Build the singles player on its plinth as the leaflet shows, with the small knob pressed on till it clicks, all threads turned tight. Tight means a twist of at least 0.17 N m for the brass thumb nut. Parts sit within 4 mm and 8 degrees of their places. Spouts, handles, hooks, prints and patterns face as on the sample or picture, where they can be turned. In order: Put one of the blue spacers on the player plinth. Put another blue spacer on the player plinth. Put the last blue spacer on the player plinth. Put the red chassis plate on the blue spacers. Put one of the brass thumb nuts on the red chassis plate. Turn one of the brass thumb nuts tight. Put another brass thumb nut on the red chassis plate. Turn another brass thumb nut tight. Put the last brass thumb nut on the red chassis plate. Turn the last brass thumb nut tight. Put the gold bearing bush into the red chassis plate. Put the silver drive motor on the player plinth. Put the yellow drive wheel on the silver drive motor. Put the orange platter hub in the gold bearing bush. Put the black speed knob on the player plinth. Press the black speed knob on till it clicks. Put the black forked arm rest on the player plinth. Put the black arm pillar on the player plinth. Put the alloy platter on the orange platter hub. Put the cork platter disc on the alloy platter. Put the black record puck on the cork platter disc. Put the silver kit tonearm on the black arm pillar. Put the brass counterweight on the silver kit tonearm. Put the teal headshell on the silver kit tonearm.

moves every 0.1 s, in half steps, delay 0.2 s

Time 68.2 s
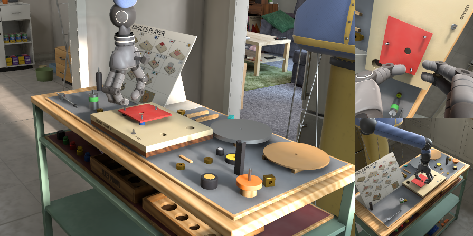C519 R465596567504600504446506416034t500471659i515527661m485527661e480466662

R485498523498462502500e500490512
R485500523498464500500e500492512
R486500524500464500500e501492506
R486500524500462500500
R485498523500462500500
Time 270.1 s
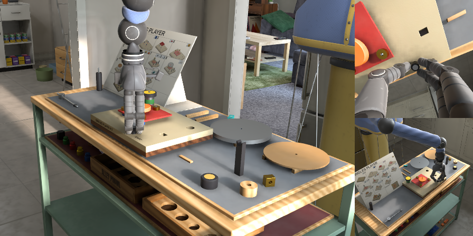C519 R473603532500600500517500401017t500480677i515519678m485519678e486473632

hold
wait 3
R504488499
R504474499
R505466493
R507468481e509486478
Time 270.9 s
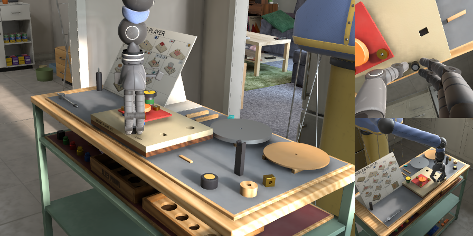C519 R473602532500600500517500401025t500475677i515523678m485523678e486472632

R508478470e512492470
R509494468e511506468
R507508479e508516474
R505514491e504514487
R502516500
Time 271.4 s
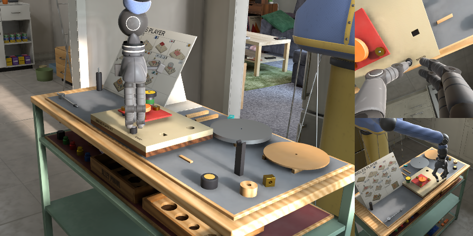C519 R474597527500600500517500401025t500475677i515523678m485523678e487469628

R502514502
R502522500
R502528500
R502530500
hold
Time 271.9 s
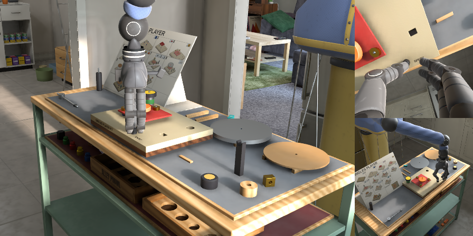C519 R474599526500600501517501401024t500476676i515523678m485523678e488471625

R504518497
R504498497t500497503
R504480499t500497503
R502464502
R505462503
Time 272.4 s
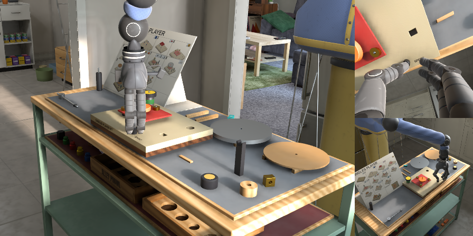C519 R474599525500600502517502401024t500476676i515523678m485523678e489471624

R507476503t500501499
hold
hold
hold
hold
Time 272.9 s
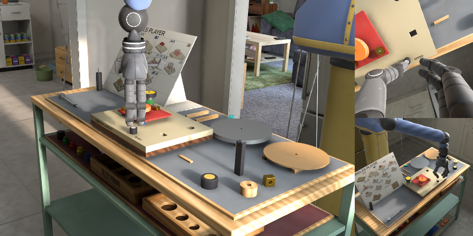C519 R474594526500600500517500401025t500475677i515523678m485523678e488468627

hold
hold
R515486494498490500500t500502499i500498499m500498499
R528476488500478500500t500505499i500496499m500496499e508482485
R538478482500470500500t500502500i500498500m500498500e512480474
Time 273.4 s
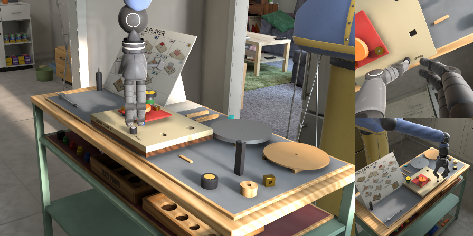C519 R474594526500600500518500402025t500475677i515523678m485523678e488468627

R545484477500466500500t500505499i500496499m500496499e514484472
R547490479500464500500t500498501i500501501m500501501
R545490479500462500500
R545492479500462500500
R545492479500462500500t500499500i500501500
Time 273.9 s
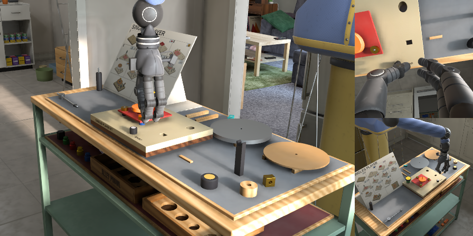C519 R485590520500600500547500412019t500479676i515520678m485520678e490463623

R547492479500462500500m500501500
R547492477500462500500
R547492477500462500500e519486467
R547490479500464500500
R547490479500464500500
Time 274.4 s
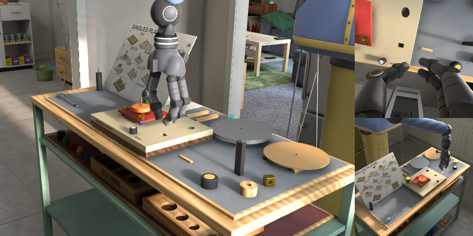C519 R497588514500600500575500434022t500477676i515521678m485521678e494459616

R547492479500462500500
R545492479500462500500
R545492479500462500500
R547492479500462500500e525486464
R547492479500464500500
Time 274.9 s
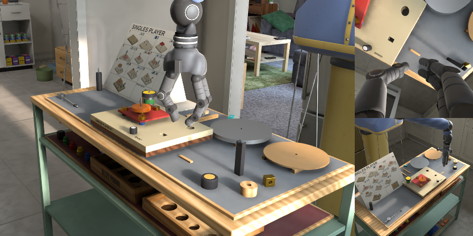C519 R509587509500600500594500465022t500477676i515521678m485521678e499454609

R547492479500464500500
R547492477500462500500
R547492477500462500500
R547492479500462500500
R547492479500462500500
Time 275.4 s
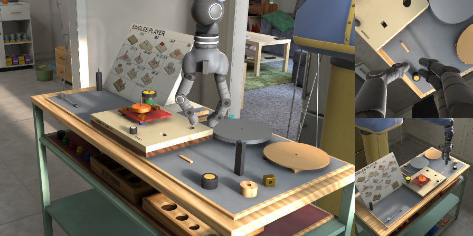C519 R521585502500600500600500500022t500477676i515521678m485521678e505450600

R547492479500462500500e529486467
R547494479500462500500e533484465
R547494479500462500500
R547494479500462500500
R545498479500464500500
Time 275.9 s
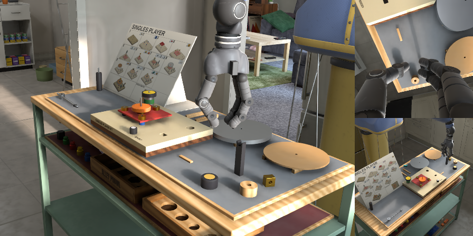C519 R533584497500600501593500536022t500477676i515521678m485521678e513445592

R542504481500468500500
R532510485500476500500
R519514491500486500500
R510516496498494500500
hold
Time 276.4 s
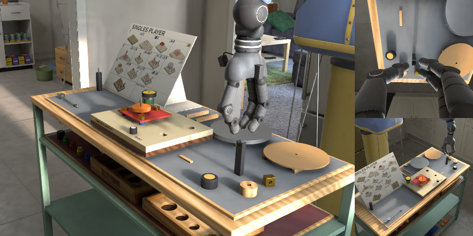C519 R543586492500600501579499561022t500477676i515521678m485522678e520443584

R502502502500500500500
hold
R504498499
hold
hold
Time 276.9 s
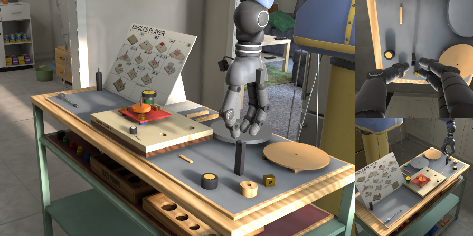C519 R543588492500600501578499562022t500477676i515521678m485522678e521444584

hold
R502514498
R502532498
R502546498
R500546498
R502538500e504528487
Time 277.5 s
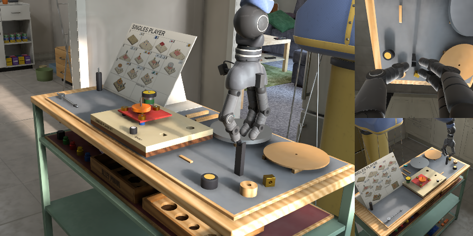C519 R543591491500600501578499562022t500477676i515521678m485522678e521447582

R502522500
R504508499
hold
R502498502
hold
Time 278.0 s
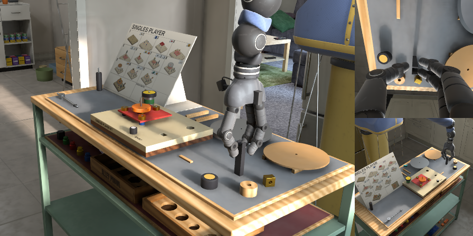C519 R543600491500600501578499562022t500477676i515521678m485522678e521453580

hold
hold
hold
R500498502
hold
hold
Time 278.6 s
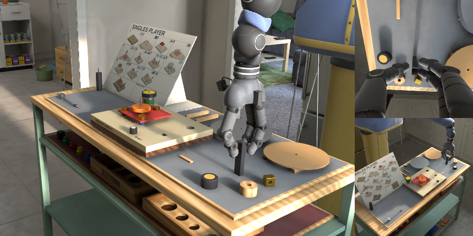C519 R543600491500600501578499562022t500477676i515521678m485522678e521453580

hold
Rt500505500i500495500m500495500
hold
Rt500505500i500495500m500494500
Rt500505500i500495500m500494500
Rt500505500i500495500m500494500
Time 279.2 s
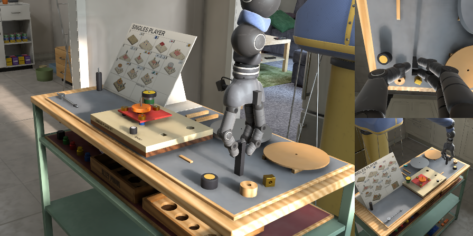C519 R542600491500600501578499562014t500481676i515517678m485518678e521453581

Rt500499500i500495500m500499500
Rt500502499i500498499m500497499
Rt500508497i500495498m500493497
Rt500512495i500494497m500492496
Rt500510496
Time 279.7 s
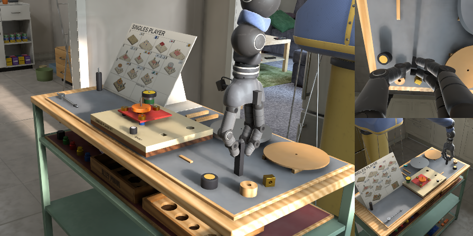C519 R542600491500600501578499562008t500483677i515513678m485514679e521453581

Rt500509497m500492497
Rt500508497m500491497
hold
hold
hold
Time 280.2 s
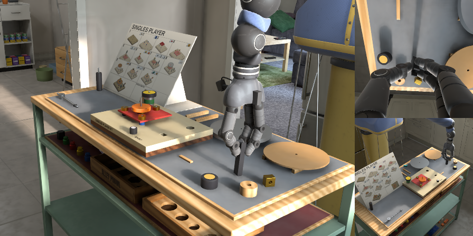C519 R542600491500600501578499562004t500487676i515511677m485514678e521453581

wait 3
Rt500504498i500498499m500495498
Rt500499500i500499500m500499500
Rt500499500i500502500m500502500
Rt500498500i500503500m500503500
Rt500497500i500505500m500504500
Rt500492500i500509500m500508500
Rt500489501i500512501m500510500
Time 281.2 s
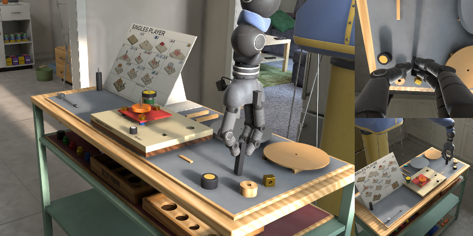C519 R542600491500600501578499562007t500484676i515513677m485516678e521453581

hold
Rt500495500
hold
hold
Ri500501500
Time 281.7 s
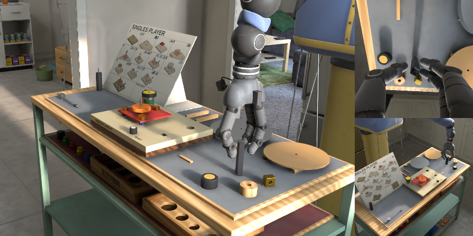C519 R542600491500600501578499562030t500473677i515525678m485526678e521453581

hold
hold
hold
hold
hold
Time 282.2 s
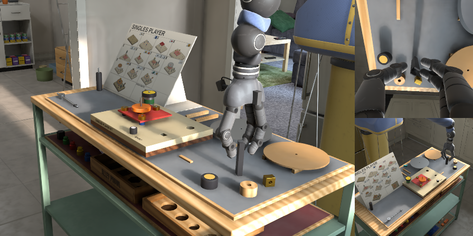C519 R542600491500600501578499562032t500472676i515526678m485527678e521453581

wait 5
R504498499500512500500i500499500m500498500
R504498499500526500500t500508498i500493498m500492498
R502498502500532500500t500503500i500497500m500496500
R502496500500532500500t500507498i500494499m500494498
R504496499500532502500t500516494i500487496m500487496
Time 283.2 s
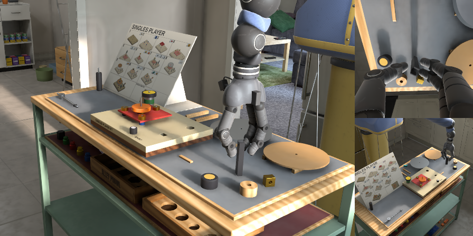C519 R543600491500600501585499552024t500476676i515523677m485523678e520454581

R504498499500530502500t500502500i500498500m500497500
R502500502500530500500t500506499i500495499m500494499
R502498500500530500500t500490505i500507503m500507503
R502498500500522500500t500493503i500505502m500506502e500508498
R504498499500514500500t500493503m500507502
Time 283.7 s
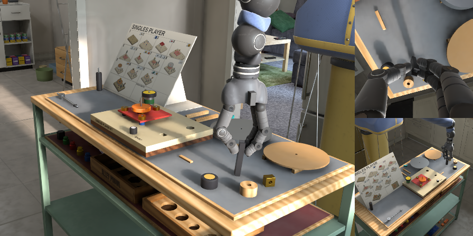C519 R543600491500600501597500525008t500485674i515516676m485515676e517459583

R504496499500508500500t500498500m500502500
hold
hold
hold
hold
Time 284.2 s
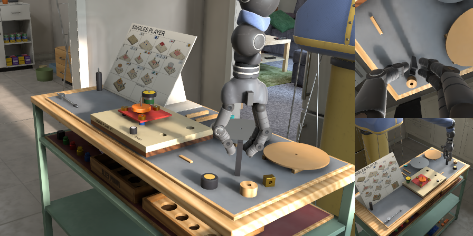C519 R543600491500600501599499515022t500477677i515521678m485521678e516459583

Rt500505500i500495500m500495500
hold
Rt500505500i500495500m500495500
Rt500505500i500495500m500495500
Rt500505500i500495500m500495500
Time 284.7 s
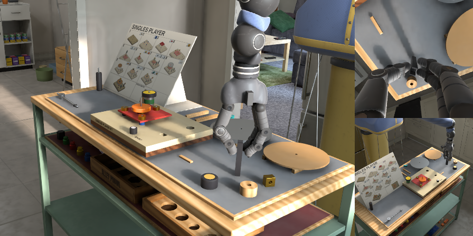C519 R543600491500600501599499515014t500481677i515517678m485517678e516459583

Rt500505500i500495500m500495500
Rt500499500i500494500m500500499
Ri500494500
Rt500505498i500498499m500496499
Rt500511496i500496497m500492498
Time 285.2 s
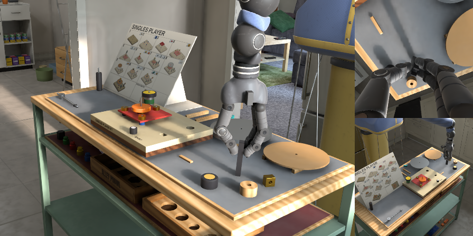C519 R543600491500600501599499515006t500484677i515512679m485514679e516459583

Rt500512495i500495496m500491497
Rt500510496i500494497m500491497
Ri500496498m500490496
hold
Rm500489496
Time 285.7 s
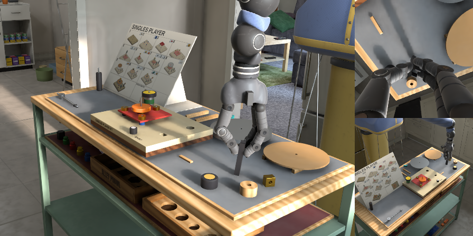C519 R543600491500600501599499515001t500487676i515508677m485514678e516459583

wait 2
Rt500510496
Ri500496499m500488496
Rm500488495
Rt500511496
Rm500487495
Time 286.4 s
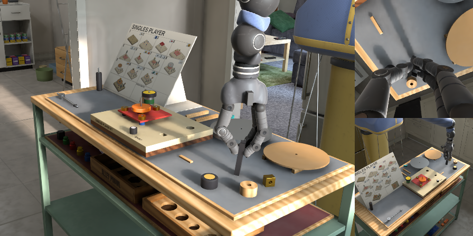C519 R543600491500600501599499515001t500487676i515508677m485513678e516459583

hold
Rt500506497i500497499m500493497
Rt500501500i500499500m500499500
Rt500498500i500501500m500501500
Rt500497500i500503500m500502500
Rt500496500i500504500m500503500
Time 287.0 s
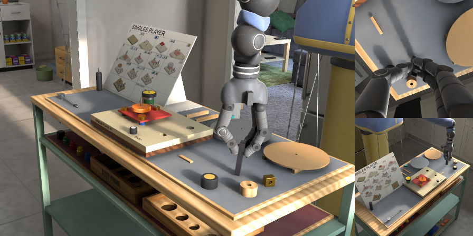C519 R543600491500600501599499515002t500486677i515508677m485514678e516459583

Rt500493499i500511500m500507499
Rt500489500i500516501m500511500
Rm500509500
hold
hold
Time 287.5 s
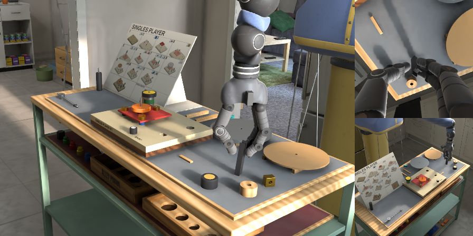C519 R543600491500600501599499515019t500478676i515518677m485521678e516459583

Rt500499500
hold
hold
hold
hold
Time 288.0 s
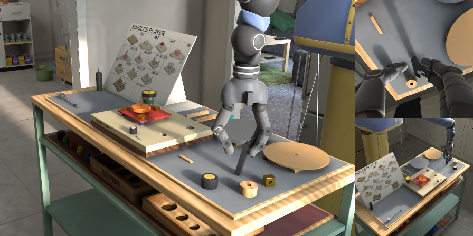C519 R543600491500600501599499515031t500472677i515526678m485526678e516459583

hold
hold
hold
hold
hold
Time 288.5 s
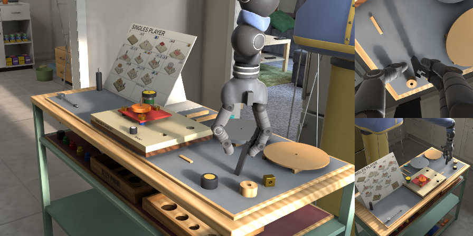C519 R543600491500600501599499515032t500472677i515526678m485526678e516459583

hold
hold
Rt500505500i500494500m500494500
hold
R502498502t500505500i500494500m500494500
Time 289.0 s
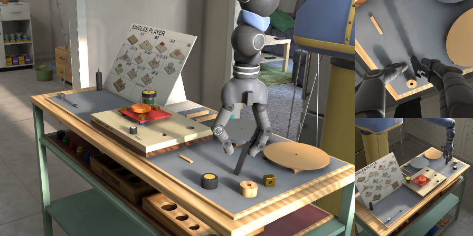C519 R543600491500600501599499515032t500472677i515526678m485526678e516459583

Rt500501500i500499500m500499500
R502498500t500506498i500495498m500495498
Rt500503500i500498500m500497500
Rt500504499i500496499m500496499
Rt500509497i500493498m500492498
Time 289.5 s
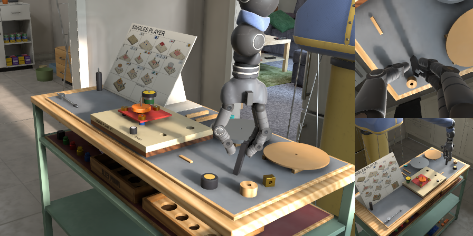C519 R543600491500600501599499515019t500478676i515520678m485520678e516459583

R502498502t500499500i500501500m500501500
R500498502t500497502
R500498502t500495502m500504501
R501498504t500498501m500502501
R499498504
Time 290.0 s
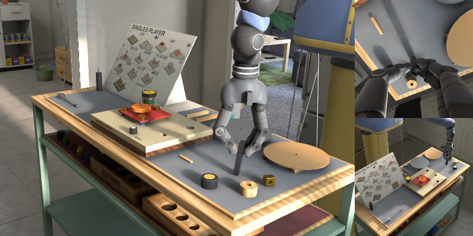C519 R542600492500600501599499515012t500482676i515517677m485517677e516459583

R499496504
R501498504m500499500
R501498504
R500498502
hold
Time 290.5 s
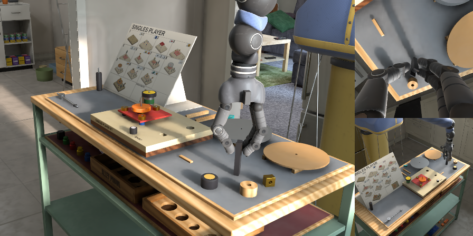C519 R541600493500600500599499515016t500480677i515518678m485519678e515459584

hold
hold
hold
hold
Rt500497500i500503501m500504500
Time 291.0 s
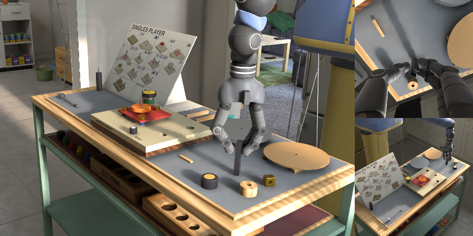C519 R541600493500600501599499515015t500480677i515518678m485518678e515459585

hold
Rm500503500
hold
R502498500500506502500i500501500
R504498499500520502500
R504498497500532500500
R504498497500536500500
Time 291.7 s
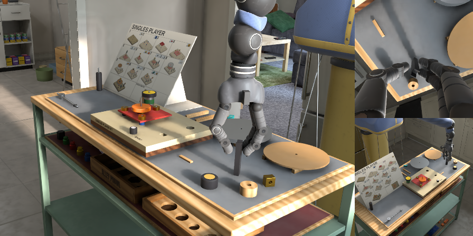C519 R541600493500600501599500513021t500477677i515521678m485521678e515459584

R504498497500536500500
R503498495500534500500
R503498495500530500500
R506498497500524500500
R506498499500516500500
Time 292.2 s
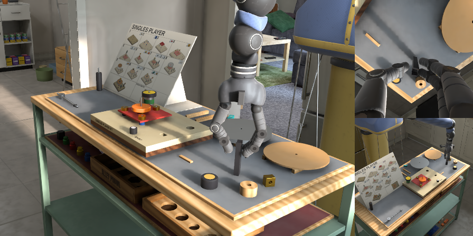C519 R541600492500600500598500482022t500477677i515521678m485521678e513464585

hold
R502498500500502502500
hold
hold
hold
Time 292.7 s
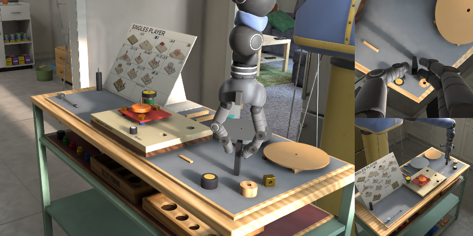C519 R542600492500600500595500469022t500477677i515521678m485521678e513466586

Rt500505500i500494500m500495500
hold
Rt500505500i500494500m500495500
Rt500502499i500498499m500498499
Rt500508497i500493498m500493498
Rt500515494i500488495m500488496
